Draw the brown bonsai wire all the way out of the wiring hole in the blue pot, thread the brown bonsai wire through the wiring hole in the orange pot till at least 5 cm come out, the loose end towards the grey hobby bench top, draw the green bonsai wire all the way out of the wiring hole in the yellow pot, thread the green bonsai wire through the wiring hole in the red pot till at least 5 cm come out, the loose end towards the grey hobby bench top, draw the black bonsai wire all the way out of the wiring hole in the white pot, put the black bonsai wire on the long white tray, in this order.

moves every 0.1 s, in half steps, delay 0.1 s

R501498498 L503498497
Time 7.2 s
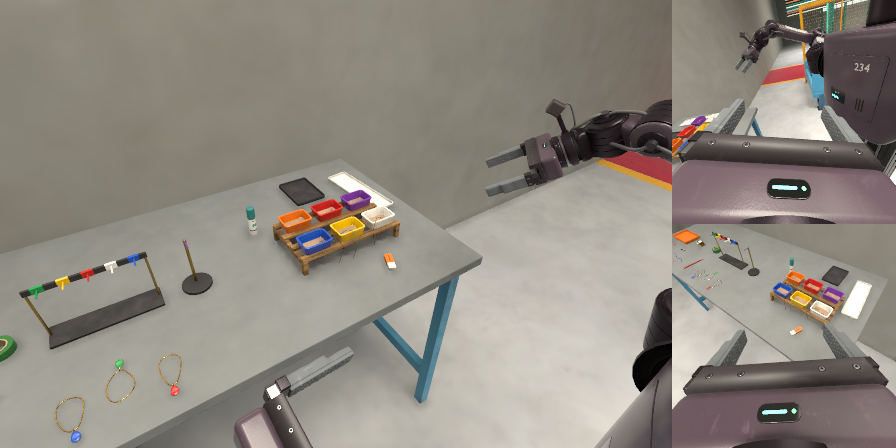C536 R576596430420555526528495596110e680583357 L511589300580507560556528422110e493609186

R501494498 L503494497
R501484496e499486502 L500486497e499486502
R501470496e500470500 L500472497e499470502
R503458497e499460502 L503458497e499460502
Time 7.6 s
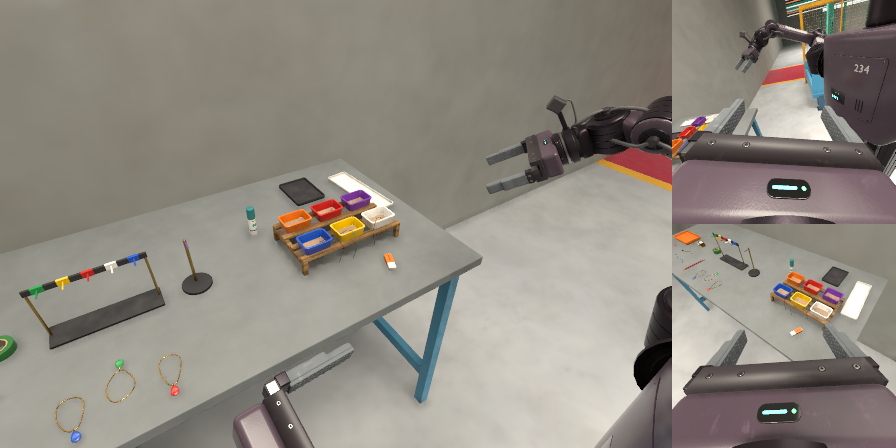C536 R576593429420555526528496596110e680582357 L511586300580507560556528422110e493607186

R503450497e499456504 L503450497e497460503
R501448498e499456504 L503450497e497460503
R501456498e497458503 L500456497e499460502
R500460497e499462502 L500460497e499462502
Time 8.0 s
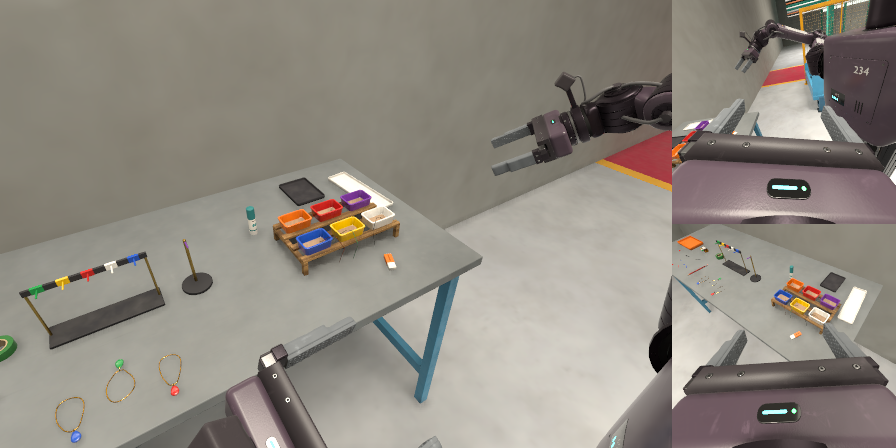C536 R577583429420555526528495596110e680573357 L511576300580507560556528422110e493599187

R500462497e499464502 L500464497e499466502
R501466498e500466503 L503466497e499468502
R501464498e500464503 L503464497e499464502
R503460497e499460502 L503462497e500460500
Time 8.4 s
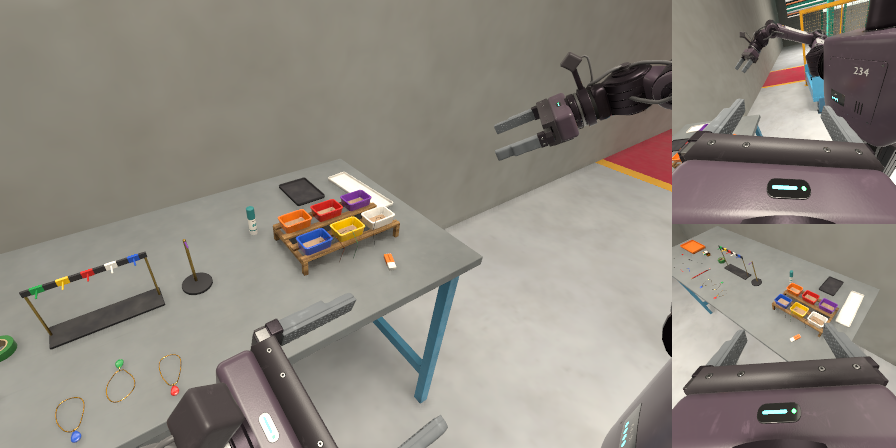C536 R576575430420555526528496596110e680565357 L511568300580507560556528422110e493591187

R503460497e499460502 L503462497e500460500
R503458497e499460502 L501460496e499460502
R500460497e499460502 L501462496e499460502
R500470497e500462500 L501470498e501460498
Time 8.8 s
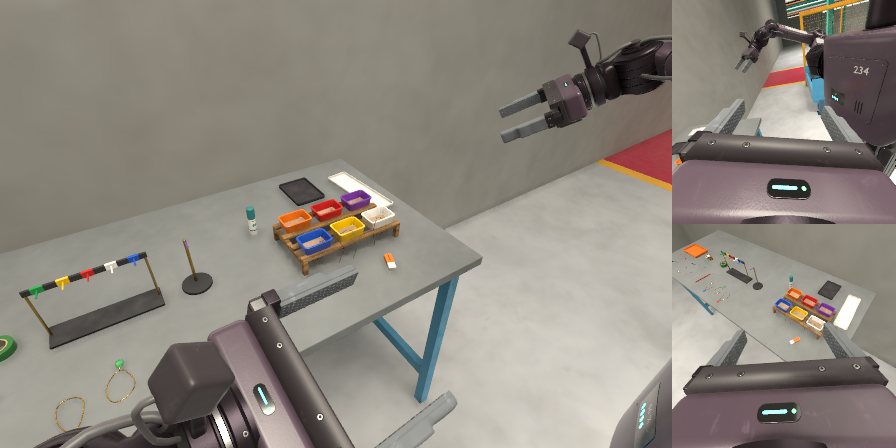C536 R577567430420555526528496596110e680556357 L511561300580507560556528422110e493582186

R501484498e500476500 L501484498e501474498
hold
hold
hold
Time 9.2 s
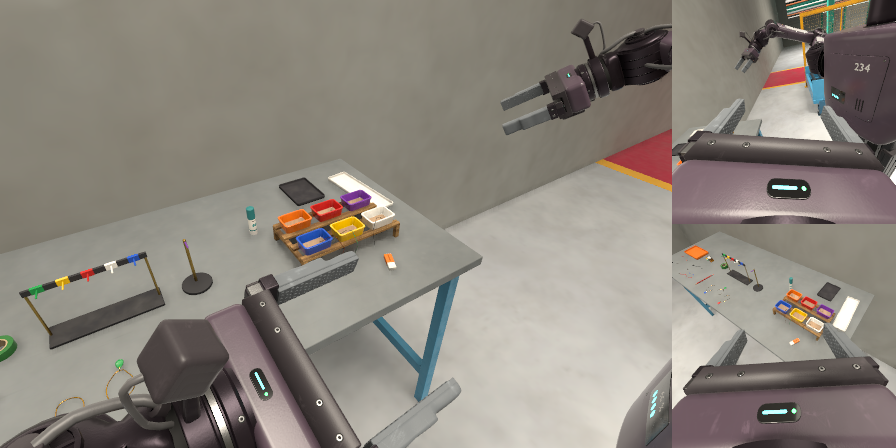C536 R577563430420555526528495596110e680551357 L511557300580507560556528422110e493576186

R501498496
hold
B503503502
B512509506
B524518511
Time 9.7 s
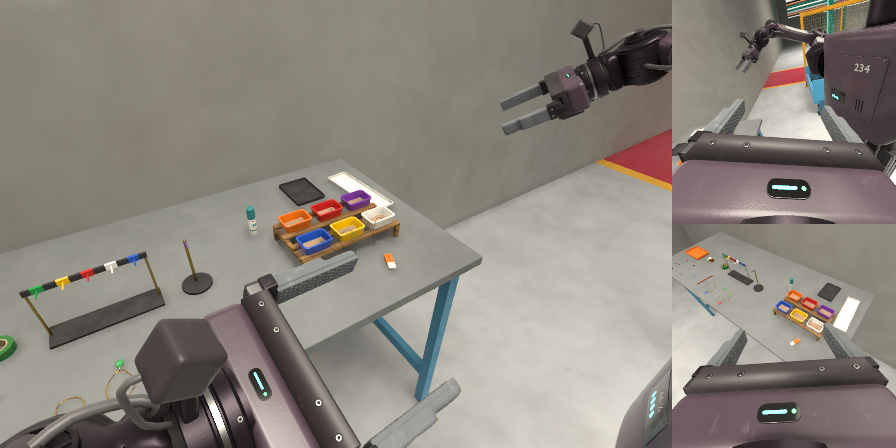C536 R576563429420554526528496596110e679551357 L511556300579507560556528422110e493576186

B534526516
B542532520
B546535522
B546536522
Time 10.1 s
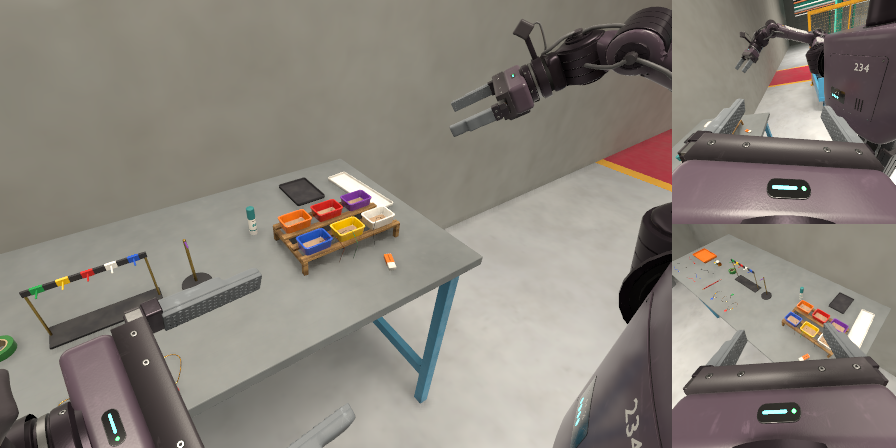C536 R546563426419555521523495597110e658551360 L488557294576507565561528426110e480576180

B543534521
B537529518
B528521514
B517513509
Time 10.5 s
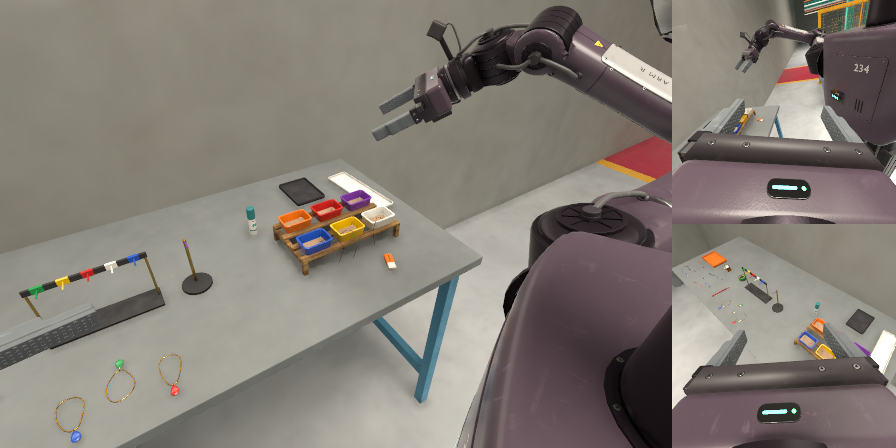C536 R513563421418555517517495598110e629551361 L463557285572507569565528429110e462576171

B507505503
hold
hold
hold
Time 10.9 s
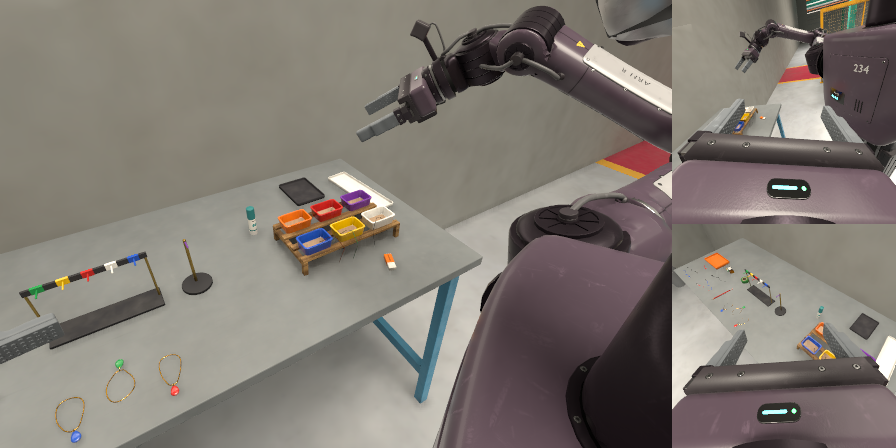C536 R510563420418555516516495599110e622551361 L461556284571507570566528430110e457576168

hold
hold
hold
hold
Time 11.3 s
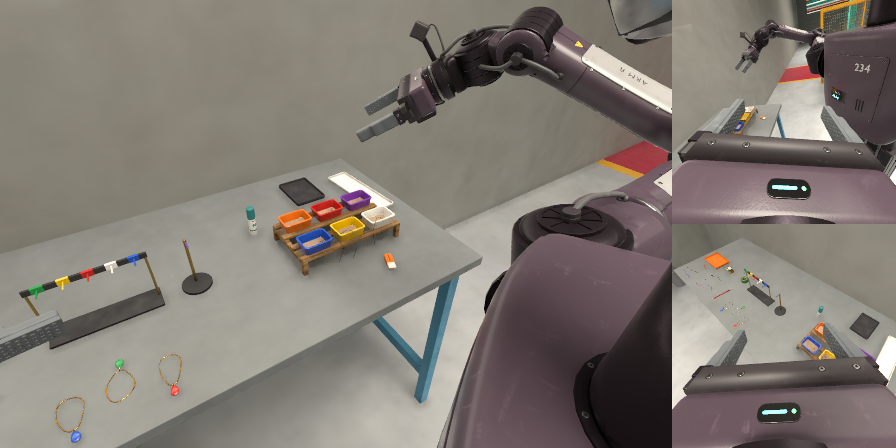C536 R509564421418555516516496599110e621551362 L460557284571507570566528430110e457576169

hold
L505498497
R500502500500500500460
R498516506500502500460
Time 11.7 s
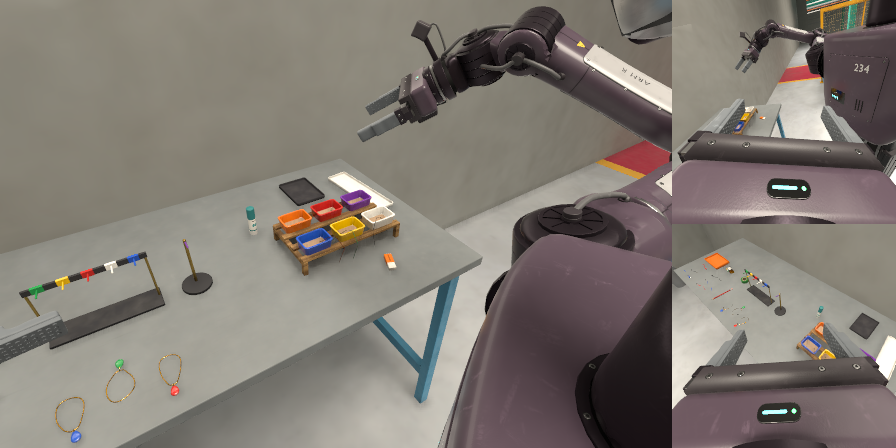C536 R510563421418555516516495599110e621551361 L461556284571507570566528430110e457576168

R497536513500504500460
R497558526502506501500
R496578536500508503460
R496590539499510502460
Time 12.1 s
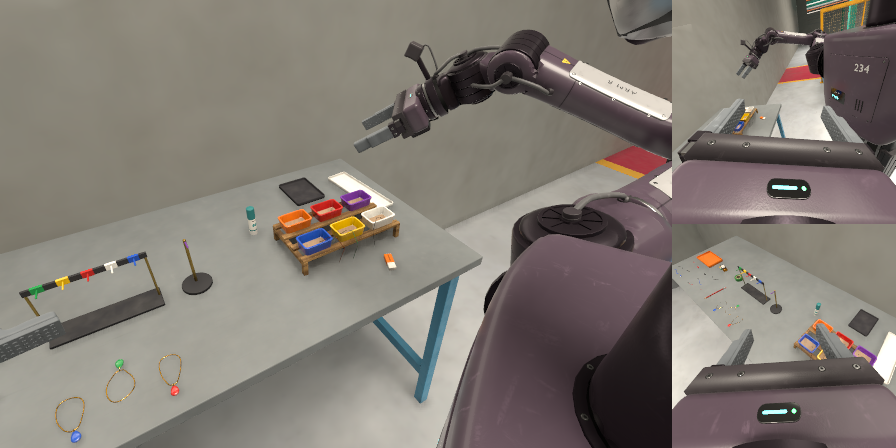C536 R508574425418554519519495598083e621552362 L460557284571507570566528430110e457576168

R497594541500512500460
R494594542502510501463e491512521 L501500498
R494594542500510503500e485518527
R494594542500512503500e480514530
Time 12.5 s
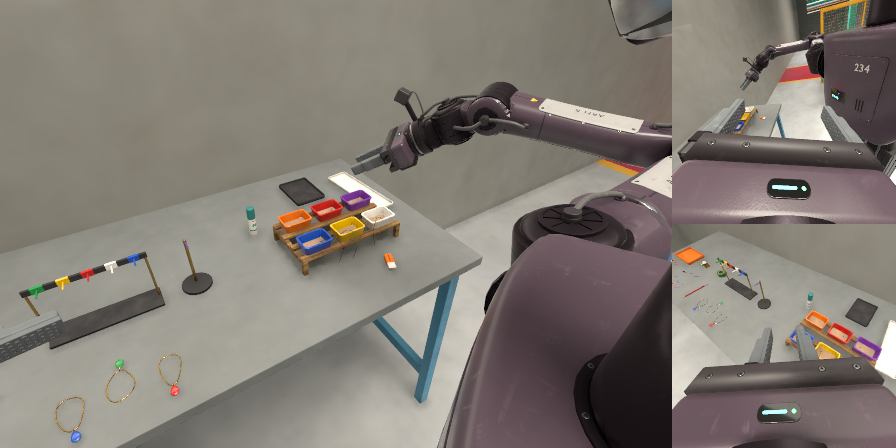C536 R507592434419554524526496597032e620554365 L461557284571507570566528430110e457576169

R495594543502512501500e477514533
R495596540500510500500e475516536
R492594540502510501500
R488594539502512501500
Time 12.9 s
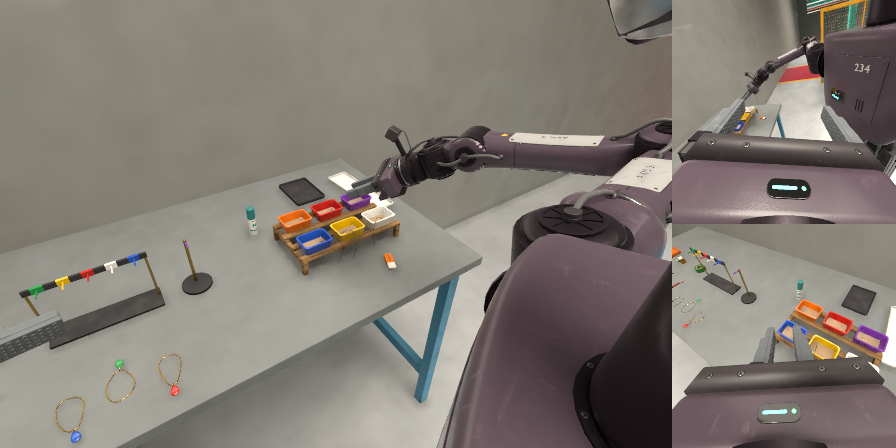C536 R505616444421553530534497594024e615557372 L461557284571507570566528430110e457576169

R482594537500512503500
R477594533500510503500
R474592531500510500500
R473584527500510500500
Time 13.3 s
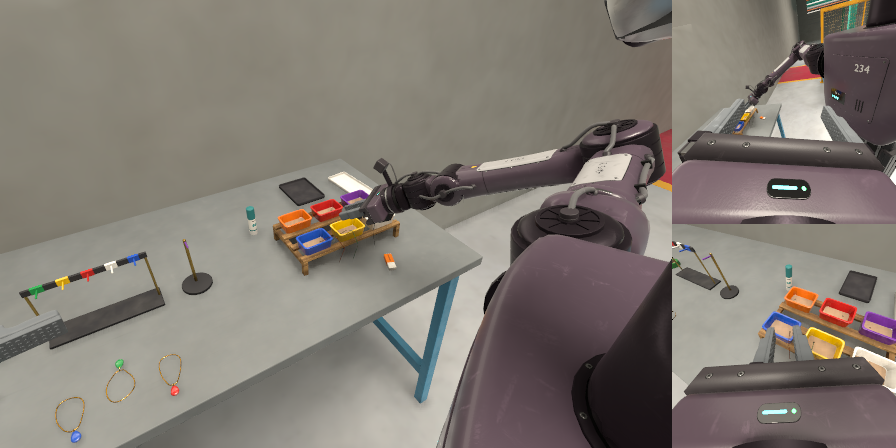C536 R500638453423552537541497591024e605561382 L461557284571507570566528430110e457576169

R472572521502508501500
R477554512
R484534507
R493514502
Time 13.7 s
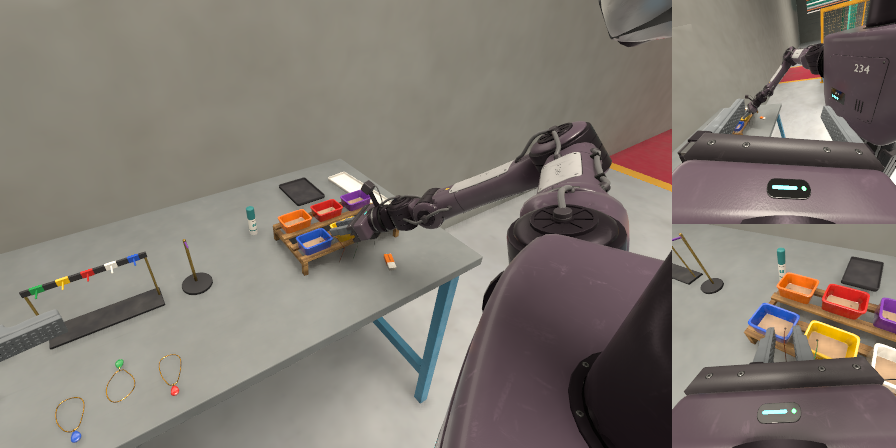C536 R495653457424552540545497589024e591566391 L460557285571507570566528430110e457576168

hold
hold
hold
hold
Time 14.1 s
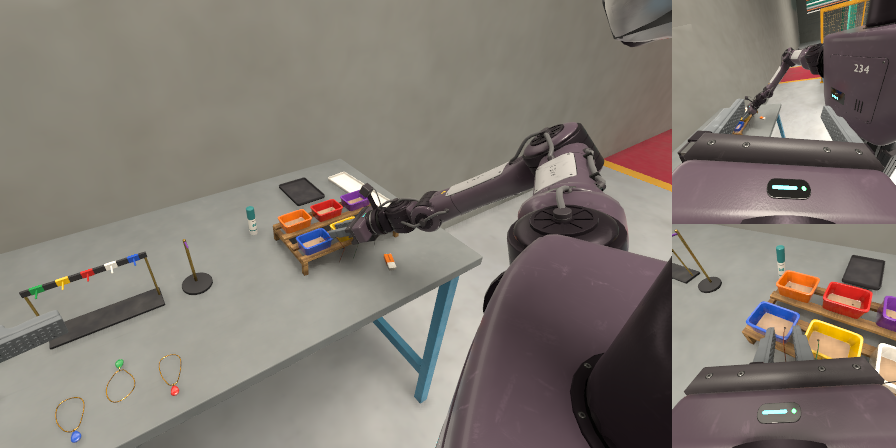C536 R494654458424552540545497589024e589567392 L461557284571507570566528430110e457576168

hold
hold
R501496496
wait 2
R500498497500500500490
R496506499
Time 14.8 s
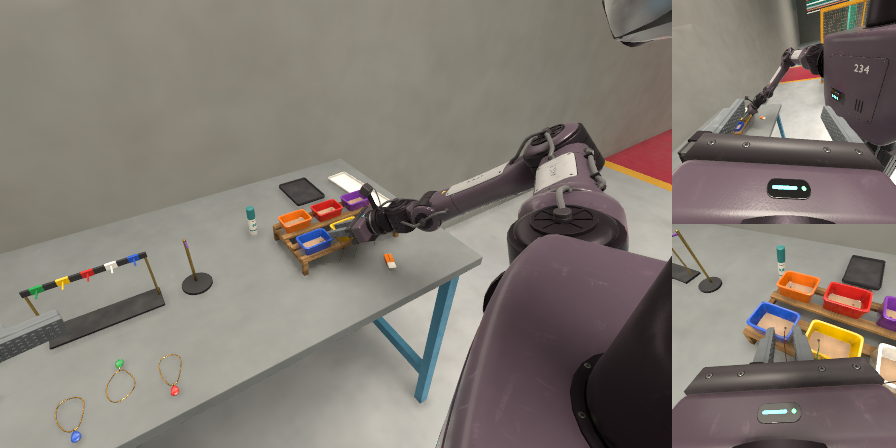C536 R494654457424552540545497589024e589566392 L461557284571507570566528430110e457576168

R493516502
R493522502500502500500
R493520502
R496510499
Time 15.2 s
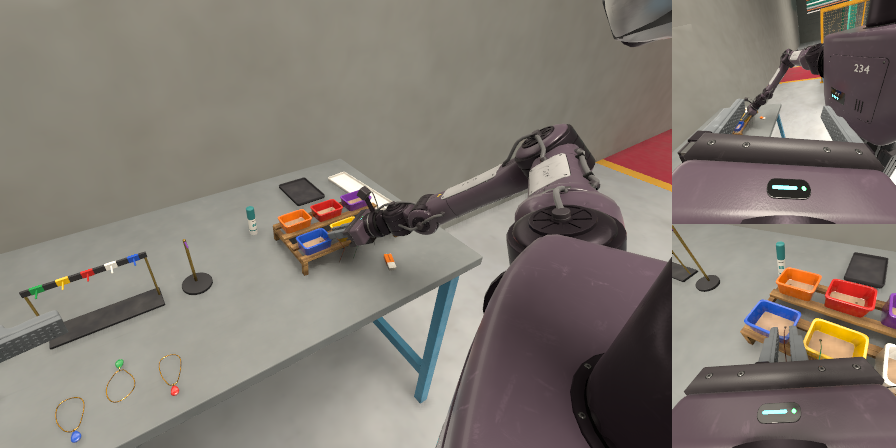C536 R493657458424552540546497589014e586568393 L461557284571507570566528430110e457576168

hold
hold
R503496497500500500486
hold
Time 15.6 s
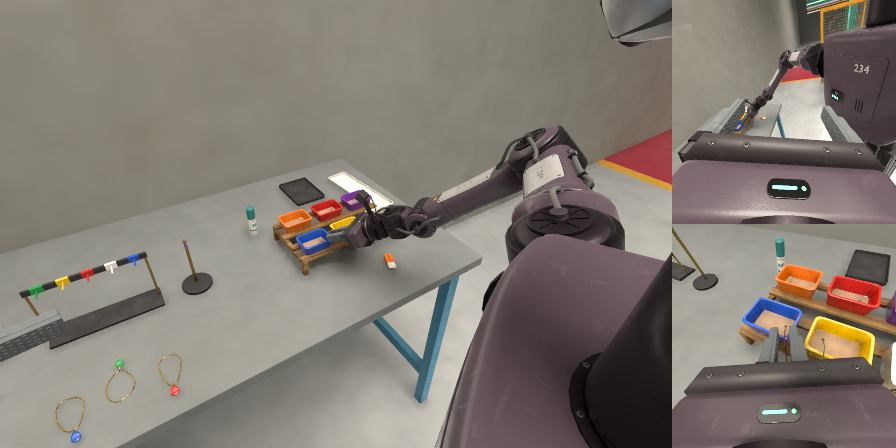C536 R492659458425552541546497589014e585569394 L461557284571507570566528430110e457576168

hold
hold
hold
hold
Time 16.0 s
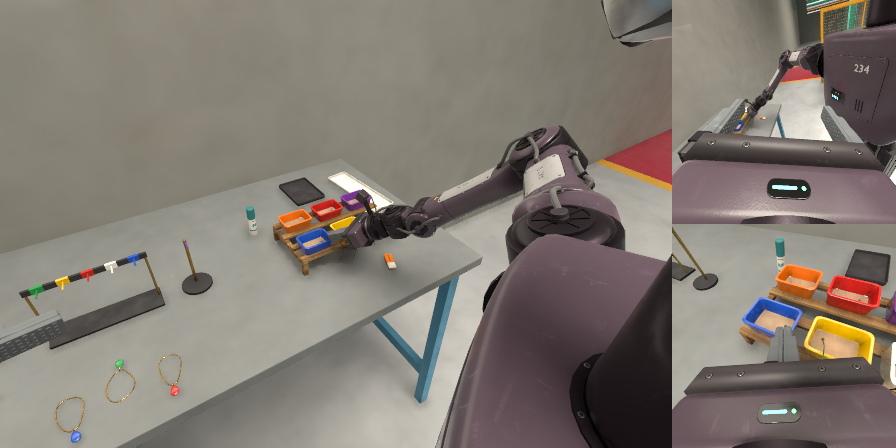C536 R492659458425552541546497589000e585569394 L461557284571507570566528430110e457576168

hold
R508486494497500497500
R515472492494502495500
R520460488492502491500
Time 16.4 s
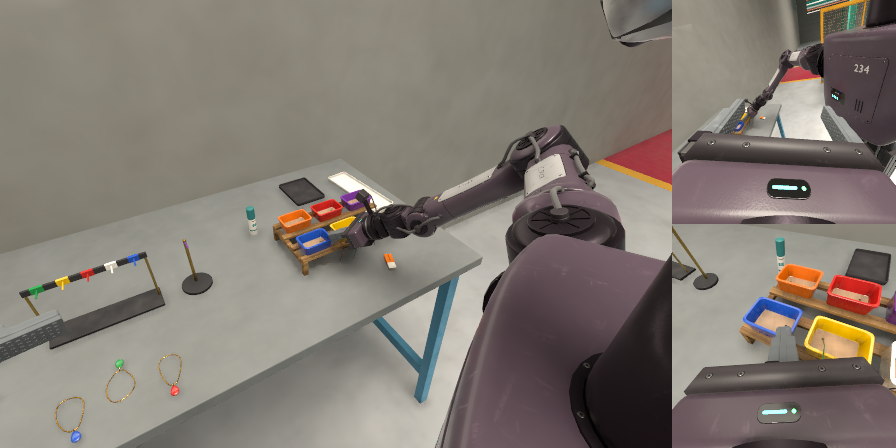C536 R493658458425553540546498589000e586568393 L460557285571507570566528430110e457576168

R522454487491500490500
R520450488489500491500
R519450490489500491500
R519450490492500491500e530496483
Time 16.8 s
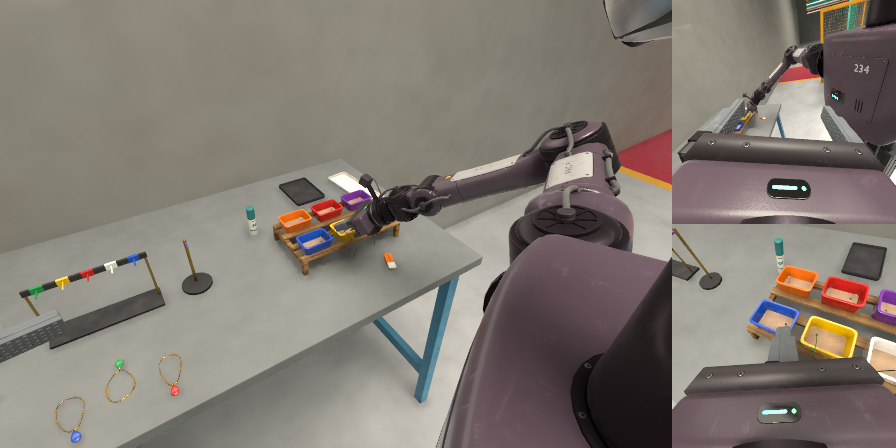C536 R497650456429559538547500588000e595564389 L461557284571507570566528430110e457576168

R518448491492500494500e526500485
R515442494494498495500e520500485
R506438499497498495500
R476452522497496495500
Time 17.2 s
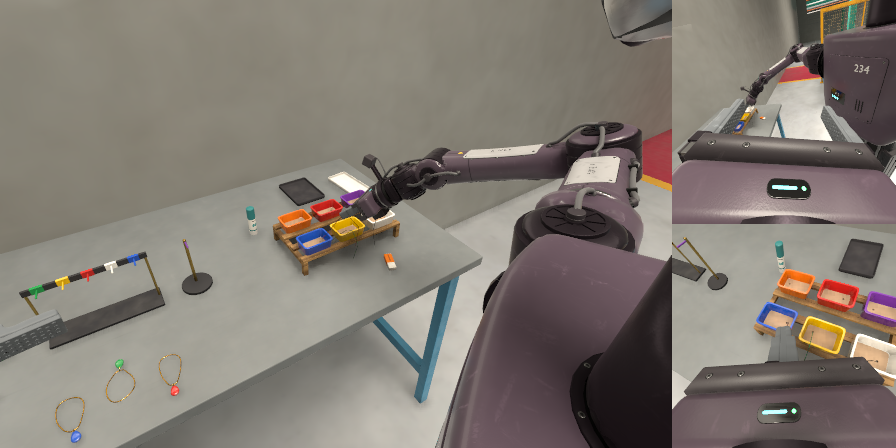C536 R501637455433566533547503588000e601563385 L461556284571507570566528430110e457576169

R447468545496496492500
R430482556495494491500
R426490558495494491500
R428498555496496492500
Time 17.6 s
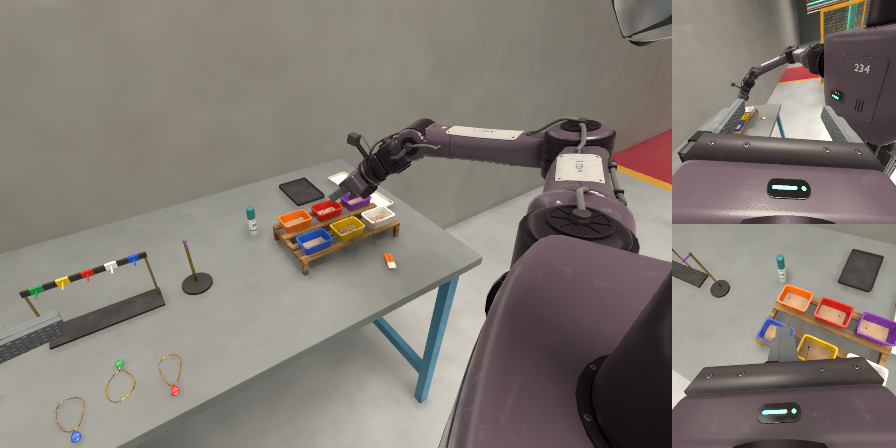C536 R491630463435571529544504590000e590564392 L461557284571507570566528430110e457576169

R438504547498496493500
R455512533499498494500
R472518518501500496500
R485524508500500497500e456502503
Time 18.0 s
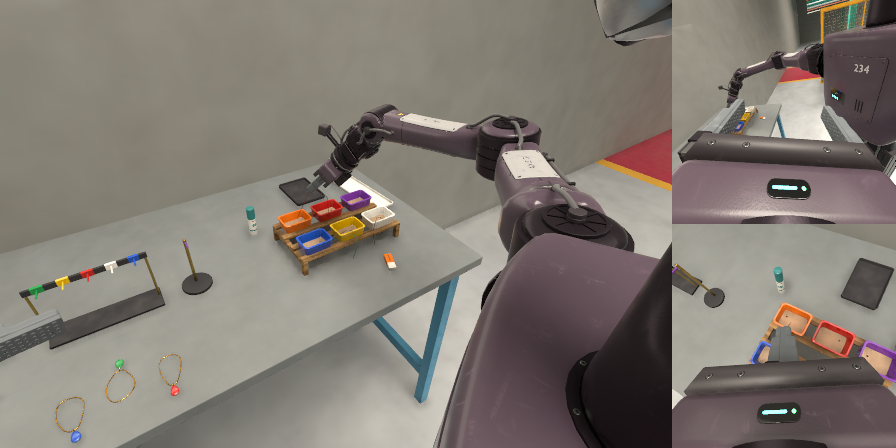C536 R477631474438575524541504591000e568566398 L460557285571507570566528430110e457576168

R491522505
R494510501
hold
hold
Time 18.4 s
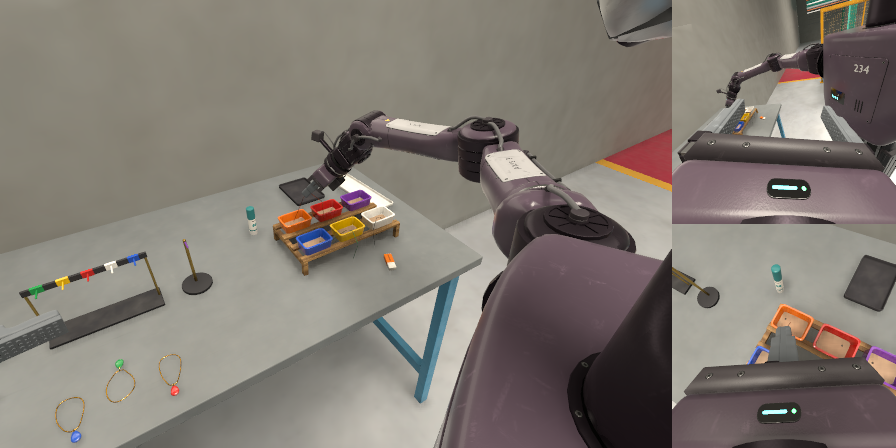C536 R474636476439576524541504591000e562567399 L461557284571507570566528430110e457576168

hold
hold
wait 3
R498498493
R494500492
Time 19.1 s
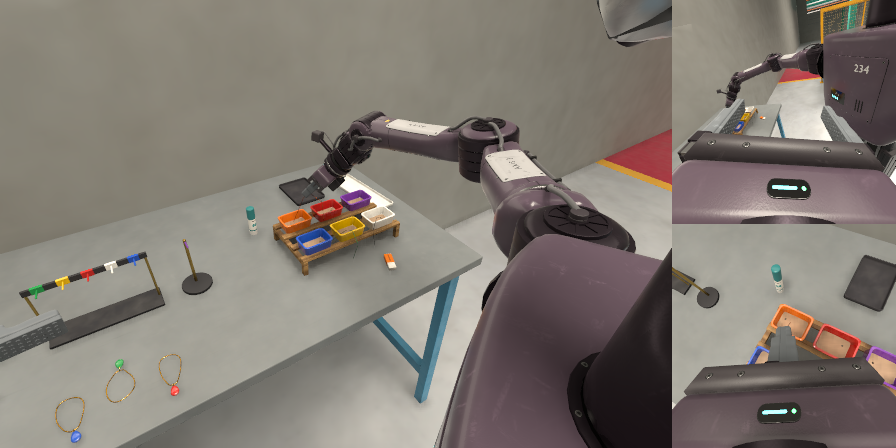C536 R474636476439576524541504591000e562567399 L461557284571507570566528430110e457576168

R491502492
R489502491
R489502491
R489504491
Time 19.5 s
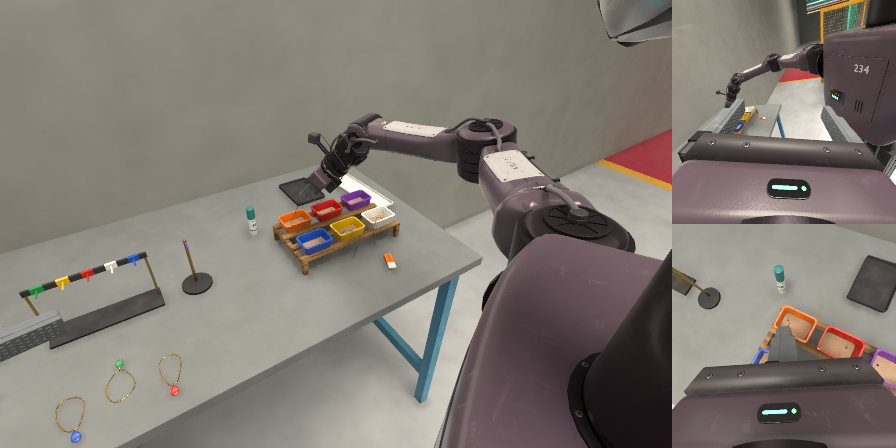C536 R472637474439576524541504591000e561567399 L461557284571507570566528430110e457576168

R492506494
R495508496
R497508500
R497510500
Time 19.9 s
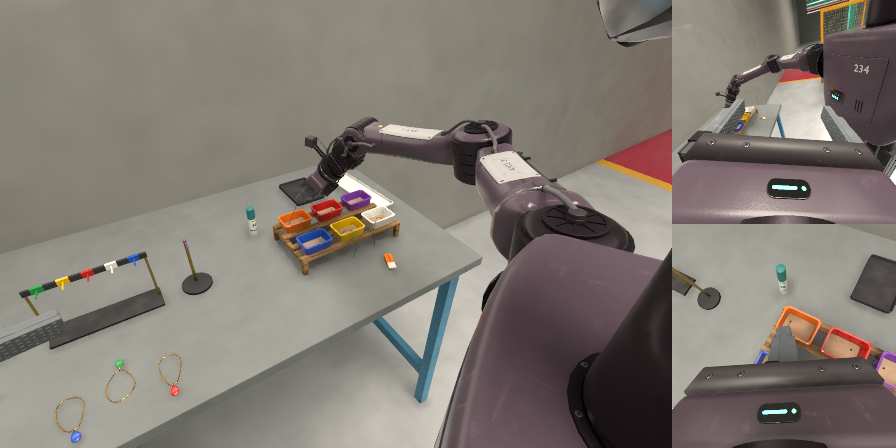C536 R470639474439576524541504591000e560568399 L461557284571507570566528430110e457576168

R497512500
R499514502497502503500
R501518506494508511500
R504524508490512518500
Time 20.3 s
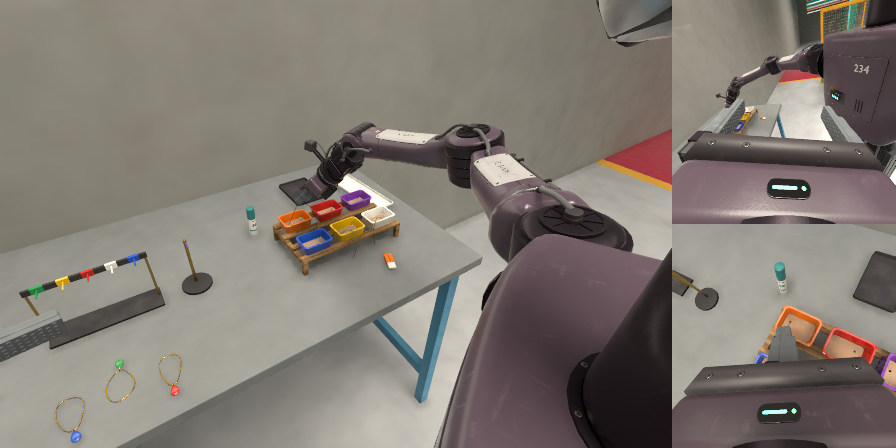C536 R469642475438575524542506590000e557569399 L460557284571507570566528430110e457576168

R503528505491512521500
R503532503495514522500
R496532499502518517500
R493530496506520515500
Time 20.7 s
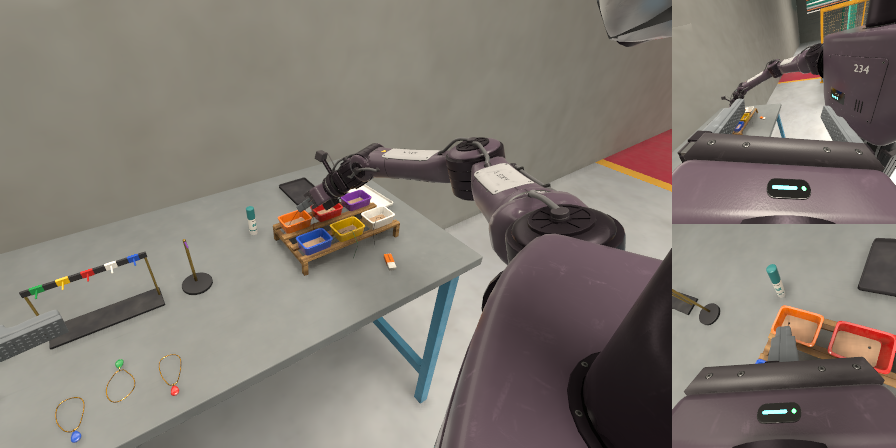C536 R469650477430567527550518585000e559575398 L461557285571507570566528430110e457576168

R489528494507518514500
R491526495508518512500
R490520497507514511500
R493514499506510508500
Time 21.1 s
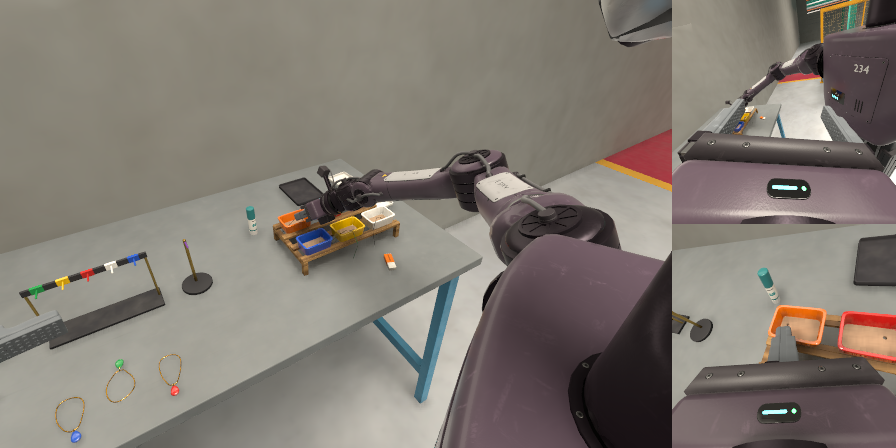C536 R467656476429558540559519578000e562580397 L461557284571507570566528430110e457576168

R497506500505506504500
hold
hold
R501498496500500500516
hold
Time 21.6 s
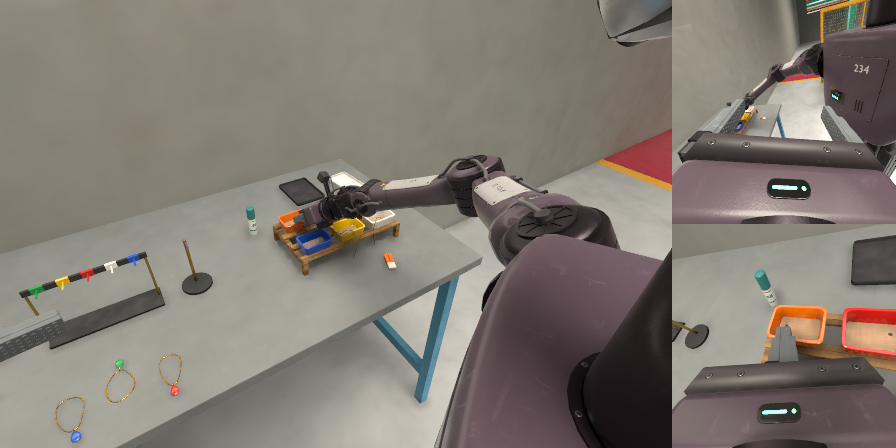C536 R466658477429555544562519576000e561582397 L461557284571507570566528430110e457576168

hold
hold
hold
hold
R503494497
